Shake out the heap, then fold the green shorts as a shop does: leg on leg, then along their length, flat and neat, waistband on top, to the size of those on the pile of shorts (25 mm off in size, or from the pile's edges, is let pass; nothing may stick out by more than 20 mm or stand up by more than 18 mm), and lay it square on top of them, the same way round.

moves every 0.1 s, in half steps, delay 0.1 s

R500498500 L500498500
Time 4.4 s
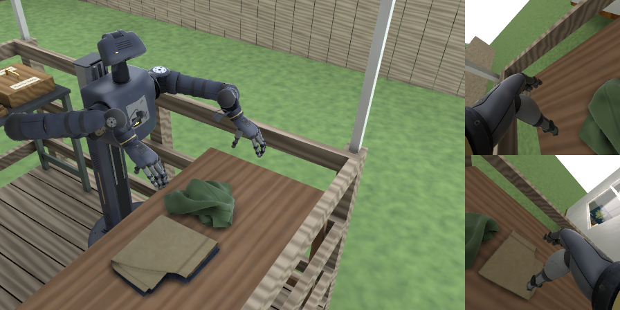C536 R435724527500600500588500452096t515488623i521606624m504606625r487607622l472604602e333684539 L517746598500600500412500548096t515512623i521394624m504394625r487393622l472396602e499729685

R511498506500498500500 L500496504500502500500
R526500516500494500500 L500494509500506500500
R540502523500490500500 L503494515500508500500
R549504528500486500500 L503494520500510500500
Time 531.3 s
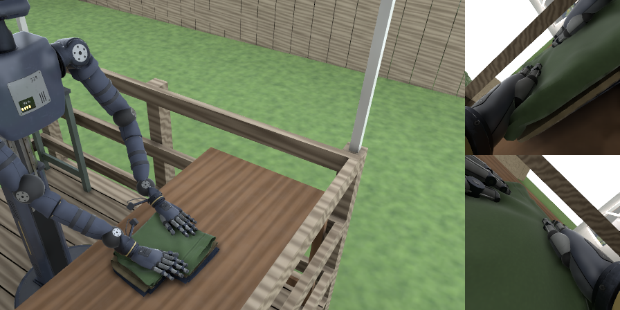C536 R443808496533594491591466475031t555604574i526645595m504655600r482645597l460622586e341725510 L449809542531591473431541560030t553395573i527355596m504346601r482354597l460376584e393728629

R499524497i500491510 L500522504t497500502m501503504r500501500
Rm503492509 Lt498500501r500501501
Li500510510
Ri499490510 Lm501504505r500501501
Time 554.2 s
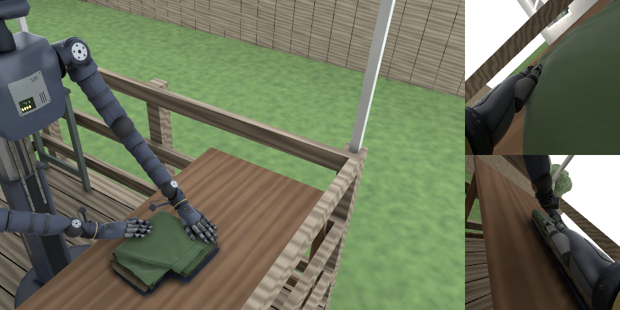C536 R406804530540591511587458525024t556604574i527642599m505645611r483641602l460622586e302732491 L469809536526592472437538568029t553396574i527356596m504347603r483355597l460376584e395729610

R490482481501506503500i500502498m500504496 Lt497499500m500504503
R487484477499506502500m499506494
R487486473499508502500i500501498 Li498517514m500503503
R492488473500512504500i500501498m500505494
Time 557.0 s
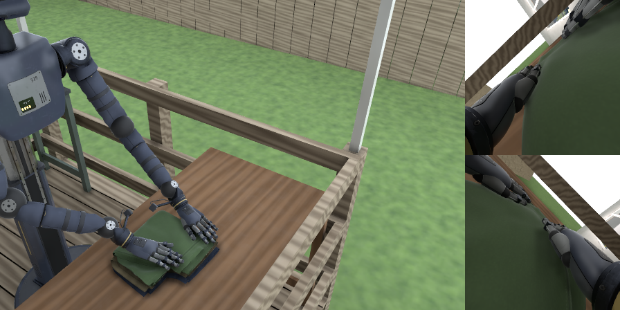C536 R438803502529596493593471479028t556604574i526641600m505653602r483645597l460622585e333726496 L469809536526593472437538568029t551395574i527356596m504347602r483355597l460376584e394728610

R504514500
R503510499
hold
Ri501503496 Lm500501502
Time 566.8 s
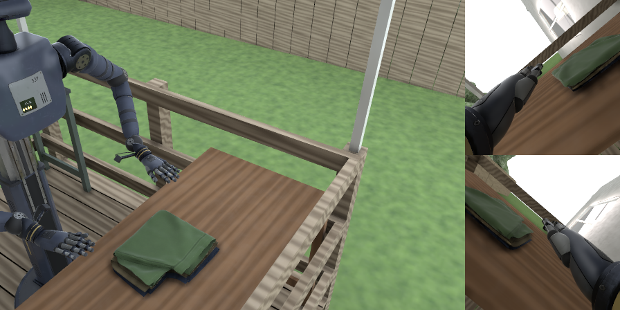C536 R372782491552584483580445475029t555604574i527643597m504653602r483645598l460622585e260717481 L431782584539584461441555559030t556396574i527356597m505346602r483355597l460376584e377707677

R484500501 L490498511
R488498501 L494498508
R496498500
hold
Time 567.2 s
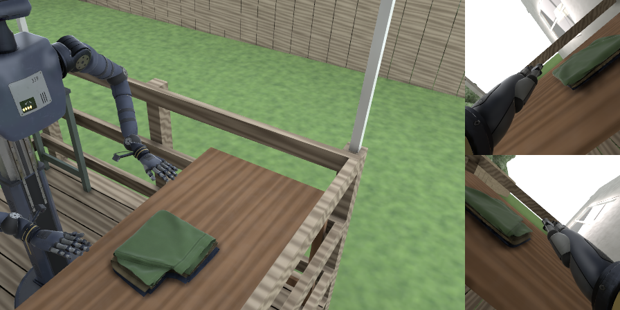C536 R369782491553583483579445475029t555604574i527643597m504653602r483645598l460622585e258716481 L430782586540583461442555559030t556396574i527356597m505346602r483355597l460376584e377706678

hold
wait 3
R497496501
R497494501
R497496501
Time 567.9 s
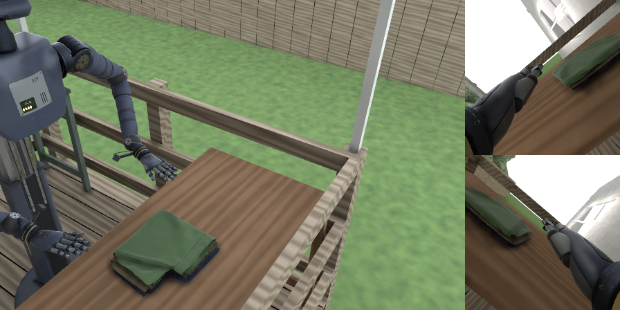C536 R369781491553583483579445475029t555604574i527643597m504653602r483645598l460622585e258716481 L430782586540583461442555559030t556396574i527356597m505347602r483355597l460376584e377706678

hold
hold
hold
L506498492
L511498483501498503500
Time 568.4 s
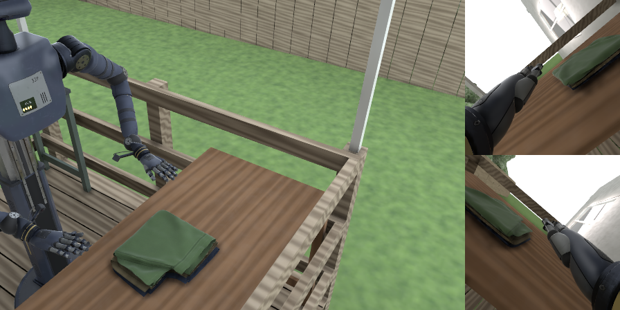C536 R369781491553583483579445475029t555604574i527643597m504653602r483645598l460622585e258716481 L430783585540583461441555559030t556396574i527356597m505347602r483355597l460376584e377706677

L514498478503498504500
L516498474503500504500
L519498472503500504500
L521498468504498505500
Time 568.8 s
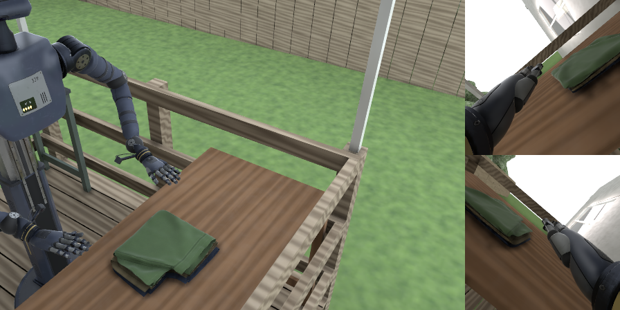C536 R369781491553583483579445475029t555604574i527643597m504653602r483645598l460622585e258716481 L434783580537585463440553560030t556396574i527356597m505346602r483355597l460376584e377710674

L523498465504498505500
L525500461504500505500
L526502459506500505500
L528500458506498505500
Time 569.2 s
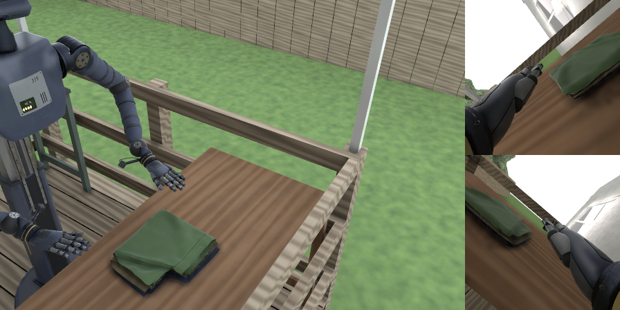C536 R369781491553583483579445475029t555604574i527643597m504653602r483645598l460622585e258716481 L439783571534588467437548561030t556396574i527356597m505347602r483355597l460376584e382714668

L529500457505498507500
L529502454505500507500
L531504453507500508500
L530504450507498508500
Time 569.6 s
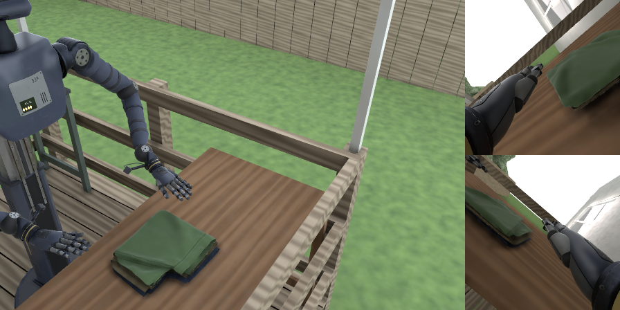C536 R369781491553583483579445475029t555604574i527643597m504653602r483645598l460622585e258716481 L446785562530591471434541563030t556396574i527356597m505347602r483355597l460376584e393715660

L531506449507498508500
L530510448507498508500
L530512448508500506500e545502440
L528516451508500506500
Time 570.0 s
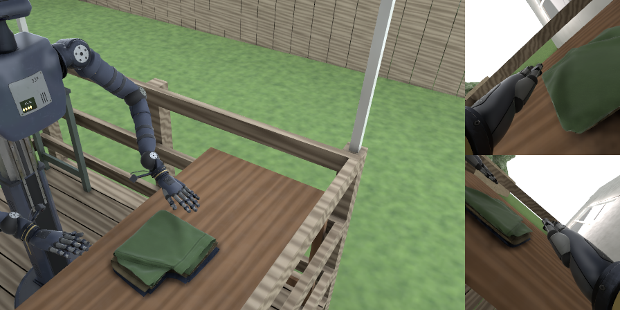C536 R369781491553583483579445475029t555604574i527643597m504653602r483645598l460622585e258716481 L452788550525594477431534564030t556396574i527356597m505347602r483355597l460376584e403716647

L528516456507498508500
L526518459507498508500
L523516465506500505500
L520518470506500505500
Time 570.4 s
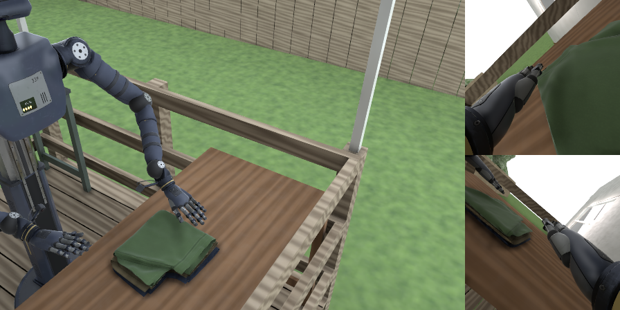C536 R369781491553583483579445475029t555604574i527643597m504653602r483645598l460622585e258716481 L458792541520596482429527565030t556396574i527356597m505347602r483355597l460376584e409716635

L519522476
L515526481
L510528489
L505526494
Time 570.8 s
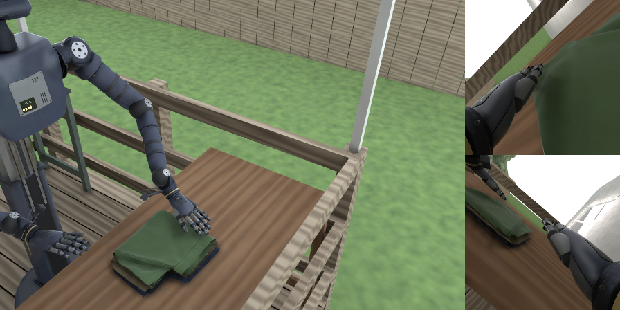C536 R369782491553583483579445475029t555604574i527643597m504653602r483645598l460622585e258716481 L461798537518597484429524566030t556396574i527356597m505347602r483355597l460376584e409718627

L503524499
L500520500
L499512502
L500502500
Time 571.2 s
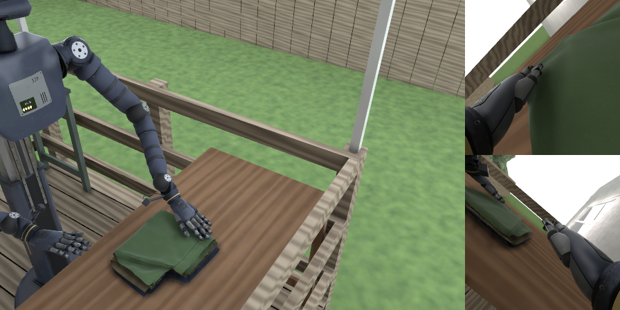C536 R369781491553583483579445475029t555604574i527643597m504653602r483645598l460622585e258716481 L461803537518597484429524566030t556396574i527356597m505346602r483355597l460376584e407720624

hold
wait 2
L499500502
L497504501
L497508501
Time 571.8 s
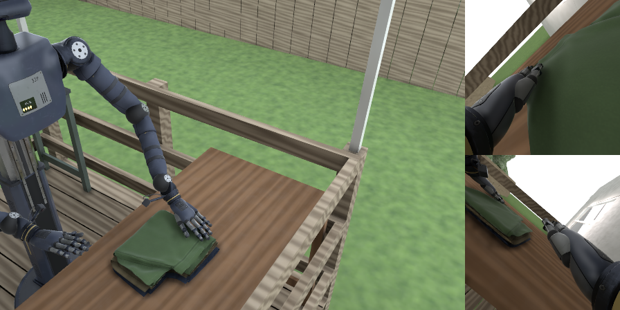C536 R369781491553583483579445475029t555604574i527643597m504653602r483645598l460622585e258716481 L461803537518597483429525566030t556396574i527356597m505346602r483355597l460376584e407721624

L499508502
L498506504
L498506504
L497508501
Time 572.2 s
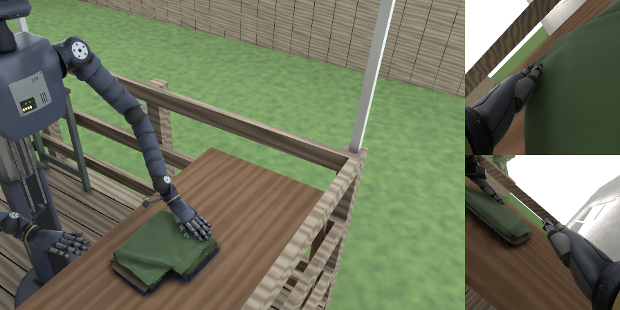C536 R369781491553583483579445475029t555604574i527643597m504653602r483645598l460622585e258716481 L461805537518597483429525566031t556396574i527356596m505345600r483355597l460376584e406722623

L497508501m499502502
L499508502
L502508501i500502502m500504504
L504506500
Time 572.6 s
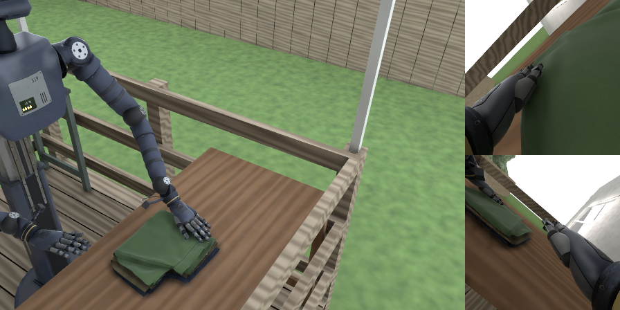C536 R369781491553583483579445475029t555604574i527643597m504653602r483645598l460622585e258716481 L461806537519597482429526566032t556396574i527355595m504344599r483355597l460376584e404723622

L504506500m500505506
L504508500i500502503
L506508501i500502503m499505506
L507508499i499503503m499506507
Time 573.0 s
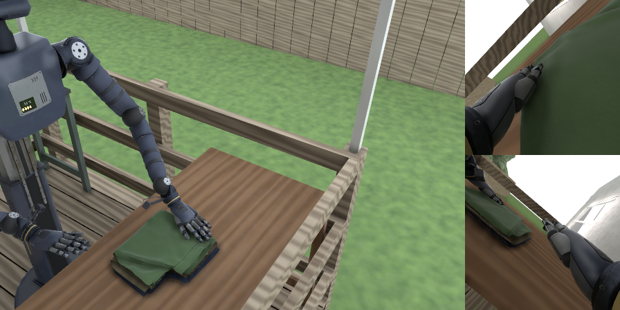C536 R369781491553583483579445475029t555604574i527643597m504653602r483645598l460622585e258716481 L462806537520596482429527566032t556396574i527355596m505345599r483355597l460376584e404723621

L507510499
L507510499i499503503m499506507
L507510499i499503503m499506507
L507510499m498507508
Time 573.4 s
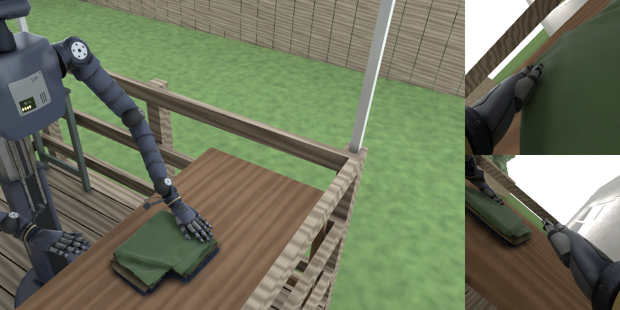C536 R369781491553583483579445475029t555604574i527643597m504653602r483645598l460622585e258716481 L463806536520596481430527566031t556396574i527356596m505345600r483355597l460376584e404723620

L506510501
L506512501i499503504
L506512501m499507508
L507510499m499508508
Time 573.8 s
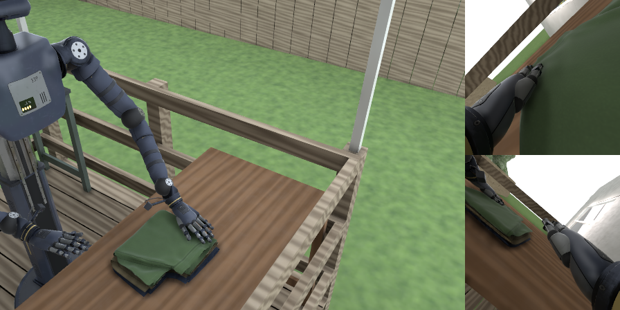C536 R369781491553583483579445475029t555604574i527643597m504653602r483645598l460622585e258716481 L464806536521596481430528566031t556396574i527356596m504346601r483355597l460376584e404723619

L509512500
Li498503504
L503514504505498507500m498507507
L501512503
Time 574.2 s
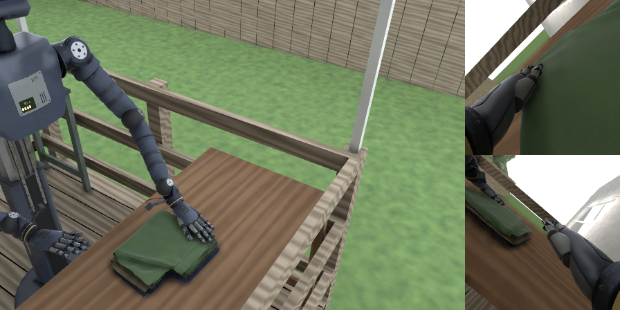C536 R369781491553583483579444475029t555604574i527643597m504653602r483645598l460622585e258716481 L465806536521596481430528566030t556396574i527356597m505347602r483355597l460376584e404723618

Li498504504
hold
hold
L501504503
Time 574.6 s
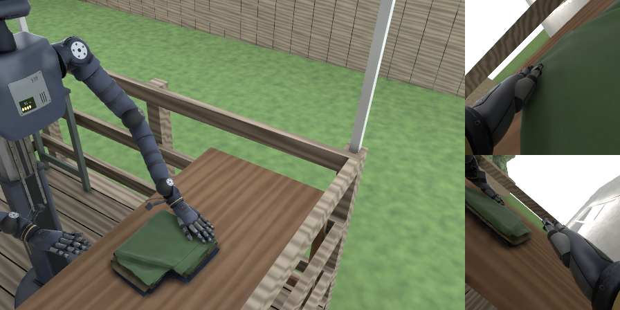C536 R369781491553583483579445475029t555604574i527643597m504653602r483645598l460622585e258716481 L465806536520596481430528566030t556396574i527357597m505347602r483355597l460376584e404723618

L501492503
L501484503i499503503
L501476503m498504505
L500470500i500501500m499502503
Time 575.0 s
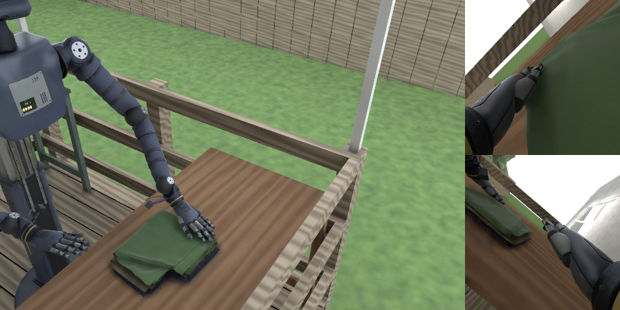C536 R369782491553583483579445475029t555604574i527643597m504653602r483645598l460622585e258716481 L465803536519597483429525566026t556396574i525360600m503352607r483355597l460376584e408720621

L498466499i501498498m499500500
L496464503500504500500i501497497m501496496
L495464506498510499500m502495494
L492470511498512499500
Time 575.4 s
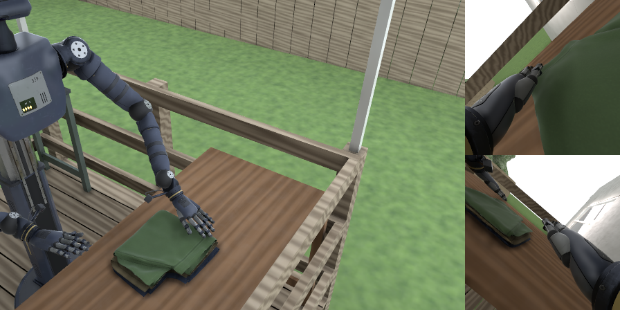C536 R369781491553583483579445475029t555604574i527643597m504653602r483645598l460622585e258716481 L464796536518597482431525568028t556396574i526357598m503349605r483355597l460376584e411716627

L488474514498512499500
L487484516496518498500m500499499
L488492514496524498500
L489496517496526498500
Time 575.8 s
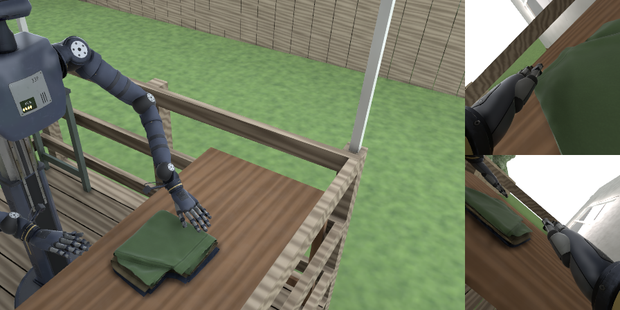C536 R369781491553583483579445475029t555604574i527643597m504653602r483645598l460622585e258716481 L461792539517596478441528576030t556396574i526357597m504347602r483355597l460376584e414713633

L490498520494526499500
L487498520494528499500
L486498522495528497500
L486498522495528497500
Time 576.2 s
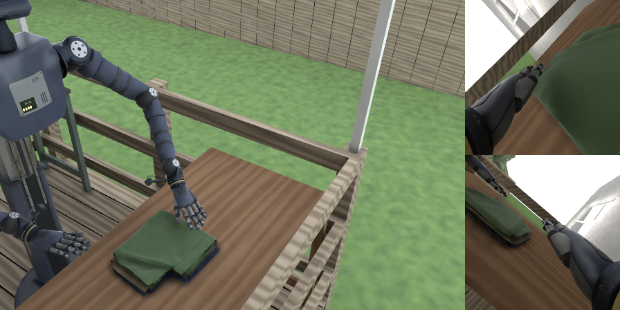C536 R369781491553583483579445475029t555604574i527643597m504653602r483645598l460622585e258716481 L458792544514595471459532585030t556396574i526357597m504347602r483355597l460376584e416709638

L485498519494528499500
L488498519494528499500
L487498516496528498500
L487498516496526498500
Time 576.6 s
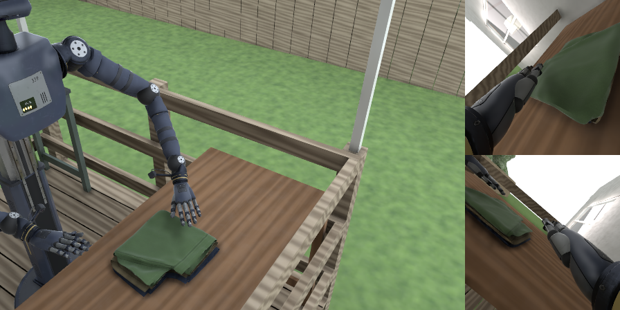C536 R369781491553583483579445475029t555604574i527643597m504653602r483645598l460622585e258716481 L455792547508593465478536591030t556396574i526357597m504347602r483355597l460376584e418706640

L489498512496524500500
L487500511496520500500
L489500508496518500500
L491500509497516501500
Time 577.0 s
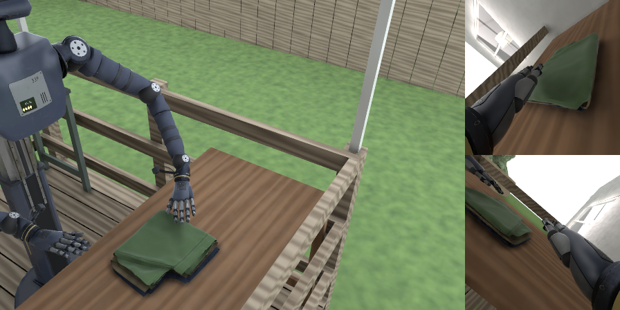C536 R369781491553583483579445475029t555604574i527643597m504653602r483645598l460622585e258716481 L452792550503592461494539592030t556396574i526357597m504347602r483355597l460376584e418705639

L491500509497516501500
L492500507498514499500
L493500505498512499500
L492500503499512502500
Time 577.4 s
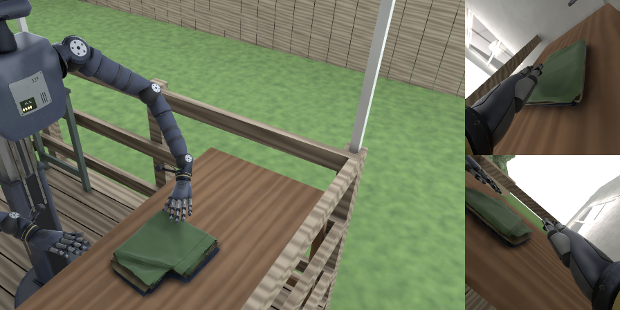C536 R369781491553583483579445475029t555604574i527643597m504653602r483645598l460622585e258716481 L451793551499591459504541591030t556396574i526357597m504347602r483355597l460376584e419705638

L493500505499510502500
L494500503498508499500
L496500503498508499500
hold
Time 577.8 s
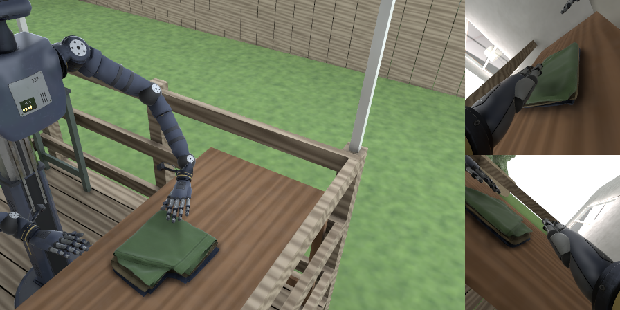C536 R369781491553583483579445475029t555604574i527643597m504653602r483645598l460622585e258716481 L449793552496591458510542590030t556396574i526357597m504347602r483355597l460376584e419706636

hold
hold
R500502500e505504496 L500502500e496510500
R500516500e505518496 L499516502e496522500
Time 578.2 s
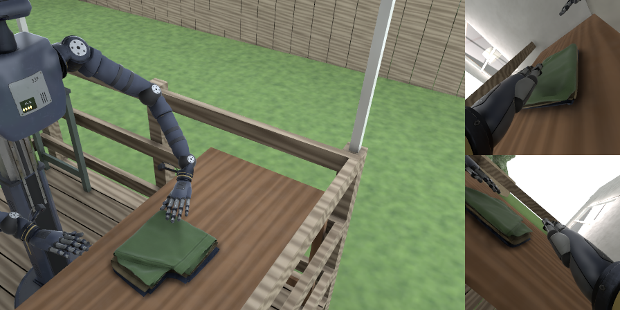C536 R369782491553583483579445475029t555604574i527643597m504653602r483645598l460622585e258716481 L449793552495591458510542590030t556396574i526357597m504347602r483355597l460376584e419706636

R500532500e503534499 L499534502e498536499
R500542500e501544503 L500544500e497546496
R501544498e501546503 L500544500e498546495
R500538500e500542500 L500536500e500542500
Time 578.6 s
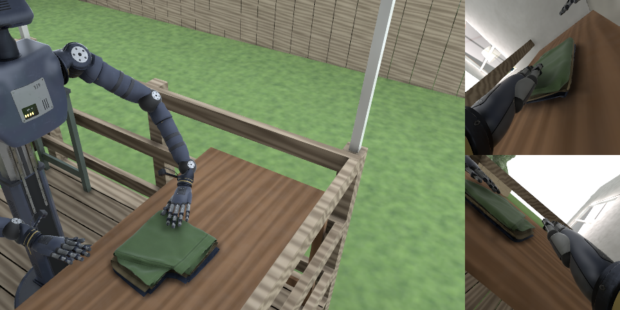C536 R369791491553583483579445475029t555604574i527643597m504653602r483645598l460622585e259724481 L449803552495591458510542590030t556396574i526357597m504347602r483355597l460376584e419715636

R500524500e499532497 L500522500e502530505
Re499514497
L500498500
hold
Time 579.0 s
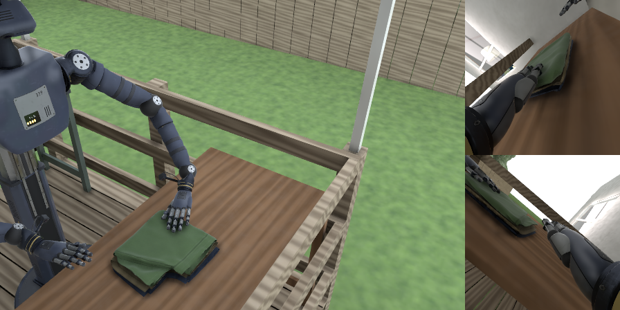C536 R369794491553583483579445475029t555604574i527643597m504653602r483645598l460622585e258728480 L449806552495591458510542590030t556396574i526357597m504347602r483355597l460376584e419719637

hold
R500498500
L500500500
L500506500
L500510500
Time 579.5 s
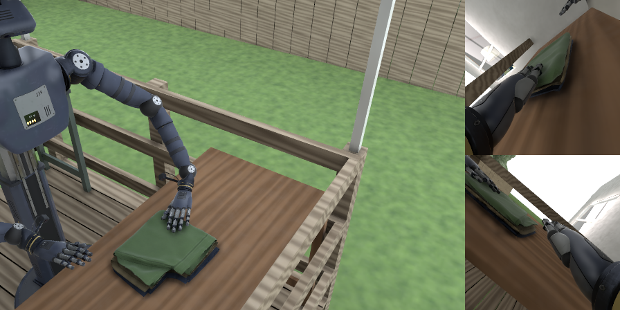C536 R369794491553583483579445475029t555604574i527643597m504653602r483645598l460622585e258728480 L449807552495591458510542590030t556396574i526357597m504347602r483355597l460376584e419719636

L499512502
L499512502
L500514500
L499514502r499502502
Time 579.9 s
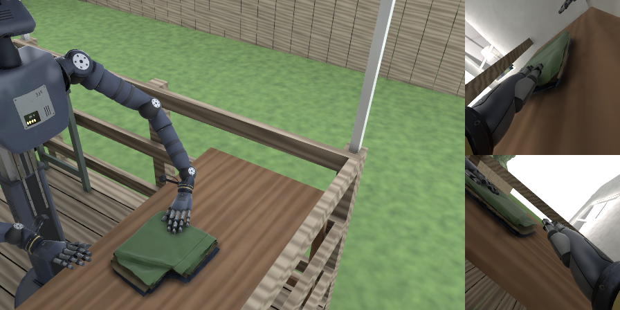C536 R369794491553583483579445475029t555604574i527643597m504653602r483645598l460622585e258728480 L449809552495590457510543590031t556396574i526356596m504346601r483354596l460375583e418721634

L499514502
L499516502l500501501
L499516502t500500501i501501502m500502503r500503503
L500518504i501502503m501503503r500503504l500502501
